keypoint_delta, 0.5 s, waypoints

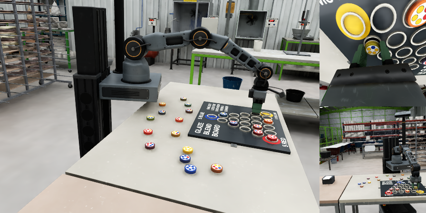R 498 420 1141, 0 100 1, -31 1 -95, 36. Base. Camera 464, 1 35 94, 100 -4 0

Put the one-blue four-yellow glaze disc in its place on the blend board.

R500512500505500515496500486 B500500500
